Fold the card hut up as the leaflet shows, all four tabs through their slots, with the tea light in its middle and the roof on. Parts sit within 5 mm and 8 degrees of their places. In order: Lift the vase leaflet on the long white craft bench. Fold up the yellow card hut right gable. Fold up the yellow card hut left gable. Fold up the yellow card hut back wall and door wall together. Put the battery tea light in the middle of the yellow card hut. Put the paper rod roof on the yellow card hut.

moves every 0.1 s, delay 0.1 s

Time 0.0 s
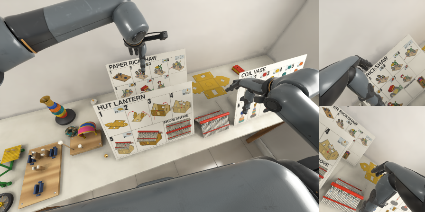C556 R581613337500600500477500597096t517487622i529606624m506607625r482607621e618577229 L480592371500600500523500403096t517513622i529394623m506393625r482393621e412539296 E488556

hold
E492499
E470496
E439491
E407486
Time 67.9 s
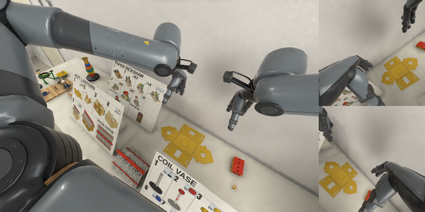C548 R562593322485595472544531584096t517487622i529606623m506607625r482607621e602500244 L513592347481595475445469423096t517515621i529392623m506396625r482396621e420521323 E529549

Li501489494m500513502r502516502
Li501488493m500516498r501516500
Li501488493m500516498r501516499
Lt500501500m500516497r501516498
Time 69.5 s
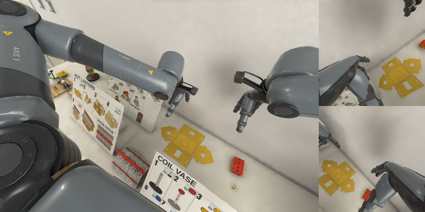C548 R570590318485595473544531584096t517487622i529606623m506607625r482607621e606500236 L521615345487597481445477420088t518525617i531374613m506466597r488468598e427530330 E529549

R514495492 L513546494504499496500m500506489r500508489e517527513
R514495492 L513547494504499496500m500504490r500506489e519532511
R514495492 L513547494504499496500m500502492r500503491e518535509
R515496492e505501486 L514546493504499496500m500500494r500501494e518536508
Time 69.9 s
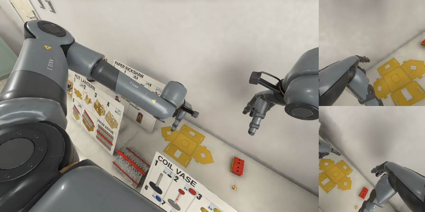C548 R576587315485595473544531584096t517487622i529606623m506607625r482607621e609501229 L527635342492599486445484418085t518525617i531374613m506472584r489476584e435542336 E529549

R515498492e505500488 L514545494505499496500m500499495r500499495e518536505
R513502492e505503489 L513546494505499496500m500498496r500499495e518538502
R509509494e504505494 L511547494504499496500m500498496r500499495e516540499
R505513497 L509545495504499496500m500498496r500499495e513537497
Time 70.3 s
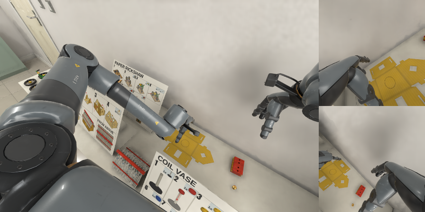C548 R581589312485595473544531584096t517487622i529606623m506607625r482607621e611503225 L533655340497600492446492416086t518525617i531374613m506470578r489475578e443559337 E529549

R502512499 L505536497503499497500m500498496r500499496
R500508500 L501523499502499498500m500498496r500498496
L500511500m500498496r500498496
R499501500 L500504500501500499500m500497496r500498496
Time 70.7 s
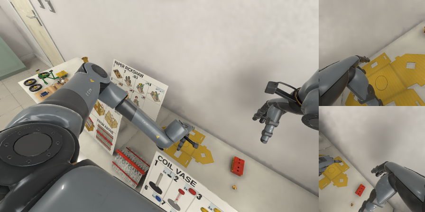C548 R582593311485595472544531584096t517487622i529606623m506607625r482607621e612504225 L534666339500600495447495415087t518525617i531374613m506468574r488474573e446568335 E529549

Lm500497497r500498496
Lm500497497r500498496
Lm500497497r500498496
Lm500497497r500497497
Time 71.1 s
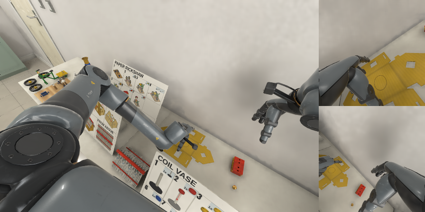C548 R582593312485595472544531584096t517487622i529606623m506607625r482607621e612504226 L535666339501600495447496416090t518525617i531374613m506462568r488470566e446568335 E529549

L499501500m500497497r500497497
L501507500m500497497r500497497
L503513501r500497497
L503513501r500497497
L502512501r500497497
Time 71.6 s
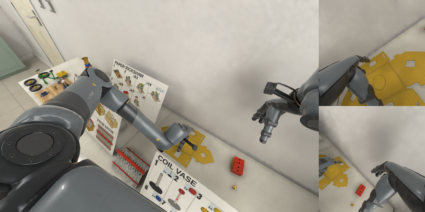C548 R582593312485595472544531584096t517487622i529606623m506607625r482607621e612504226 L535671340500600495447496415091t518525617i531374613m506460565r487466563e447571335 E529549

L501511500r500497497
L500510500r500497498
L500506500
hold
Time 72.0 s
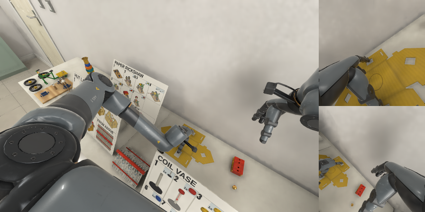C548 R582593312486595472544531584096t517487622i529606623m506607625r482607621e612504226 L536674340501600495447497415092t518525617i531374612m506459565r487463560e448574334 E529549

hold
hold
L501502494t501499500e503499500
L503501489499501500500i500501501
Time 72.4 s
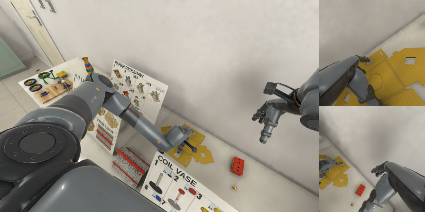C548 R582593312486595472544531584096t517487622i529606623m506607625r482607621e612504226 L536675339501600495446496416093t517526616i531373612m506459565r487462560e449574334 E529549

L504501486t502498501
L504501485500501500500
L507501479
L508501474
